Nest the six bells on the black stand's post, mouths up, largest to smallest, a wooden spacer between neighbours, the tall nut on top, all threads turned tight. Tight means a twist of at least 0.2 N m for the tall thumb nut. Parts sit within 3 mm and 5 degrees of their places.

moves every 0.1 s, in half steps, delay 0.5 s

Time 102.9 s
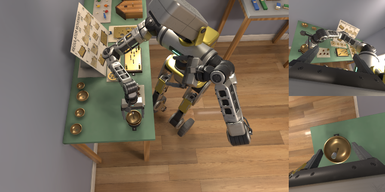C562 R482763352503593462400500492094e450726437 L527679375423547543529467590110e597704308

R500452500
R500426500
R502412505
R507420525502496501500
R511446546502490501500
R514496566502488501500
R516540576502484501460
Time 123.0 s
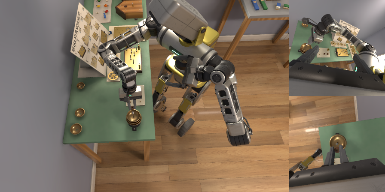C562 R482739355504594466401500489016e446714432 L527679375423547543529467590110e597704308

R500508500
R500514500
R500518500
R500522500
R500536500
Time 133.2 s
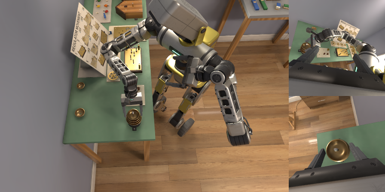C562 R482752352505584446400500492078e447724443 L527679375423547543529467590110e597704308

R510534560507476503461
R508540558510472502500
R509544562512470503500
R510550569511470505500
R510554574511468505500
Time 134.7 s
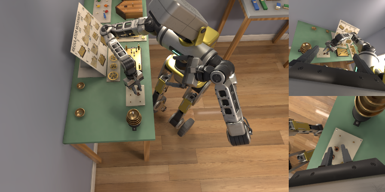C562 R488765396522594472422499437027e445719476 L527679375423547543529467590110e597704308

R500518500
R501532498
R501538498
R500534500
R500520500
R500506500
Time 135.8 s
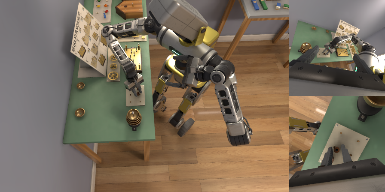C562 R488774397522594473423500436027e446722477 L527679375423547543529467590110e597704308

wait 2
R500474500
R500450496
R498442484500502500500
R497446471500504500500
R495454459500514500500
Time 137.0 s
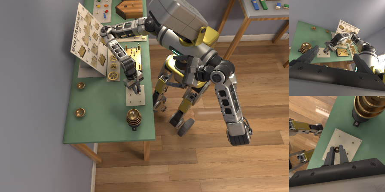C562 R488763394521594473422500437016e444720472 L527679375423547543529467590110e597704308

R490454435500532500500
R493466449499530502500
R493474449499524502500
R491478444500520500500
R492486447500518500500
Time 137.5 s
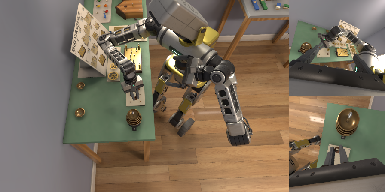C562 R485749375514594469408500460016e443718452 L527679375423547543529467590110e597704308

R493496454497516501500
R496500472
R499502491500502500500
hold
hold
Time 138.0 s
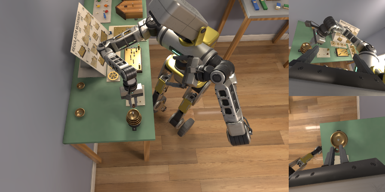C562 R483739358505594467401500484016e445713435 L527679375423547543529467590110e597704308

R499508502
R499516502
R500522500
R500528500
R500542500
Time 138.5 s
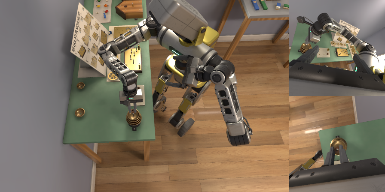C562 R482739352503594466400500492016e447712429 L527679375423547543529467590110e597704308

R500554500
R500546500
R499532502500500500510
R500516500500500500509
R500506500
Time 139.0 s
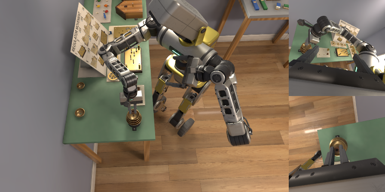C562 R482744352503594466400500492016e447715431 L527679375423547543529467590110e597704308

hold
hold
hold
hold
hold
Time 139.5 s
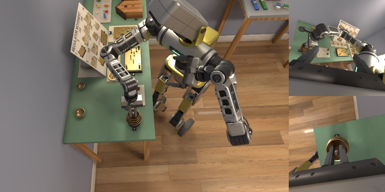C562 R482754352503594466400500492016e448720433 L527679375423547543529467590110e597704308

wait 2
R500474500
R498446499
R488424502500502500500
R472420506500506500540
R440454510498508499540
R414496514498512499536
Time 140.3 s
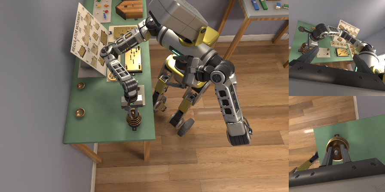C562 R482754352503594466400500492025e448720433 L527679375423547543529467590110e597704308

R409522516498518499500
R414532514497522501500
R410538514497524503500
R400542517497524501500
R397542518497522501500
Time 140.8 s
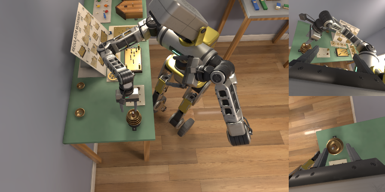C562 R478738353502594465400500494057e445711433 L527679375423547543529467590110e597704308

R400542517497522501500
R402542516497522501500
R402542518497522501500
R399542519497522503500
R399544519497522503500
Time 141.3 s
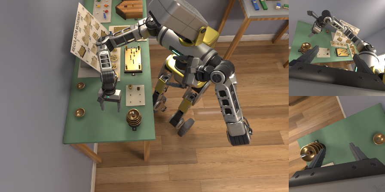C562 R449746357494593463401500516078e442714446 L527679375423547543529467590110e597704308

R400542517497522501500
R407540515497520501500
R428530511497516501500
R454520507497510501500
R477508503
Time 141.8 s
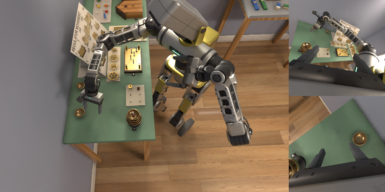C562 R421758362486592463407500536078e442717453 L527679375423547543529467590110e597704308

hold
R501500498
hold
R501504498
R501518498
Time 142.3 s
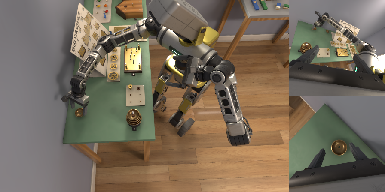C562 R399767366479591464414500550078e443718450 L527679375423547543529467590110e597704308

R503532499
R503538499
R500534500
R500520500
R500506500
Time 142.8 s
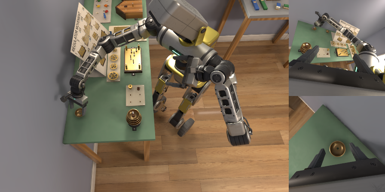C562 R398768366479591464414500551078e443718450 L527679375423547543529467590110e597704308

R500500500500502500500
R500500500500502500469
hold
hold
hold
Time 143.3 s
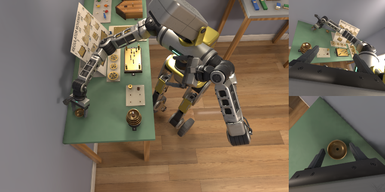C562 R399776366479591464414500551078e444721449 L527679375423547543529467590110e597704308

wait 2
R500476500
R504454500
R519444497
R533448494500498500500
R547458491500490500500
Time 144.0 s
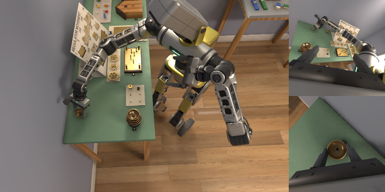C562 R399776366479591464414500551057e444722449 L527679375423547543529467590110e597704308

R558472490500484500500
R574472488500482500500
R589468485501480498500
R596464484501480498500
R598464482500480500500
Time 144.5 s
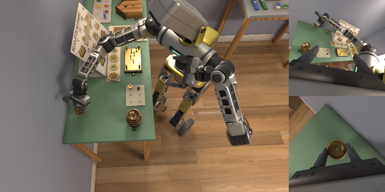C562 R403765365479591464414500551057e443718451 L527679375423547543529467590110e597704308

R598464484500480500500
R598462484501482498500
R598462482501482498500
R600464483500480500500
R595464485500480500500
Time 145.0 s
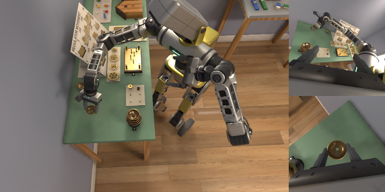C562 R424757362485591461406500535057e442717454 L527679375423547543529467590110e597704308

R589466485500482500500
R573472487501480498500
R558478490501478498500
R560484490500482500500
R567486489500486500500
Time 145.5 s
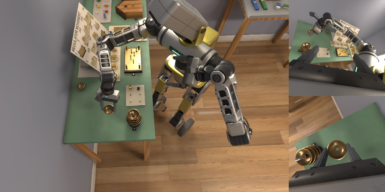C562 R452746357492591459402500518057e442716448 L527679375423547543529467590110e597704308

R560492490500488500500
R546500493500490500500
R526502496498494499500
hold
hold
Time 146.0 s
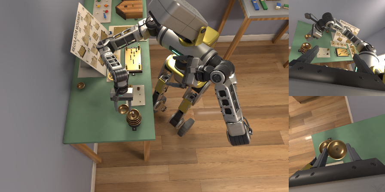C562 R472739354500591459400500499057e444714439 L527679375423547543529467590110e597704308

hold
R500508500
R500514500
R499518502
R500518500
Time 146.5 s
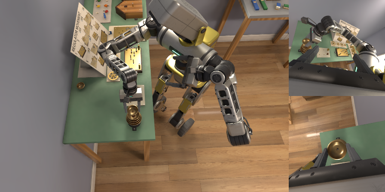C562 R482739352503591458400500492057e446714433 L527679375423547543529467590110e597704308

R500528500
R500538500
R500534500
R500524500500500500513
R500512500
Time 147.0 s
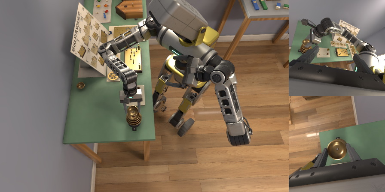C562 R482742352503591458400500492057e446716434 L527679375423547543529467590110e597704308

R500504500
hold
hold
hold
R500476500
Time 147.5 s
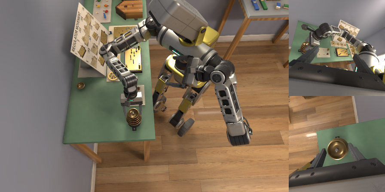C562 R482750352503591458400500492070e447719436 L527679375423547543529467590110e597704308

R501454503500498500500
R503452514502492501500
R505462530502486501500
R505486550502482501500
R506512563502478501460
R508524560502476501460
R508524549502476501462
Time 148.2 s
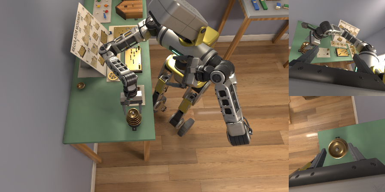C562 R482745352504591458400500491070e446717435 L527679375423547543529467590110e597704308

R508524544502472501500
R508524544502466501500
R507528551504466502500
R507532557504466502500
R508536564504466502500
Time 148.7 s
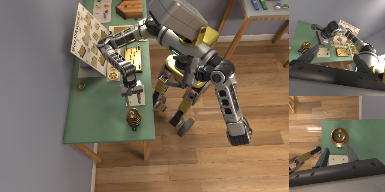C562 R484743366510591461404499474034e443716445 L527679375423547543529467590110e597704308

R509536567504466502500
R507536566504464502500
R507536566502464501500
R507536566502466501500
R508536564504466502500
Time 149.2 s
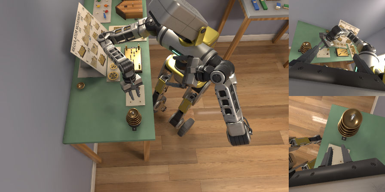C562 R486750379520592467416499446027e442718459 L527679375423547543529467590110e597704308

R506530554504470502500
R505522541502478501500
R502512522
R501504507500496500500
R500500500
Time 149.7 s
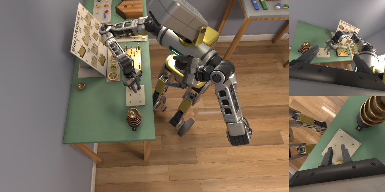C562 R488760398528593477438499421027e444718476 L527679375423547543529467590110e597704308

hold
hold
hold
R500518500
R500536500
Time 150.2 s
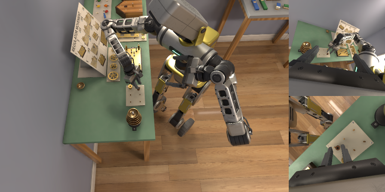C562 R489765407530594483453500412027e445716483 L527679375423547543529467590110e597704308

R501538498
R501534498
R500520500
hold
hold
R500500500500500500481
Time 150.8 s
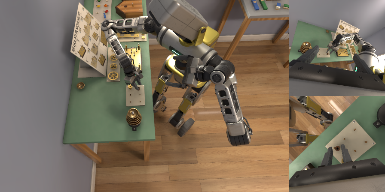C562 R489769407530594484453500412027e446718483 L527679375423547543529467590110e597704308

hold
hold
hold
hold
hold
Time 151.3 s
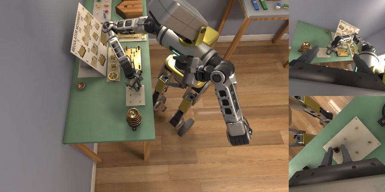C562 R489774407530594484453500412027e447719483 L527679375423547543529467590110e597704308

R500476500
R500452496
R500444485502502501500
R499448471502506501500e484488465
R496460464500516500500
R495474461500526500500
R494472448498532499500
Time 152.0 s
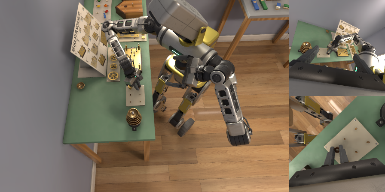C562 R489770407530594483453500412016e446719483 L527679375423547543529467590110e597704308

R492462432498534499500
R492458425500536500500
R490458424500538500500
R490458424500538500500
R490458424500536500500
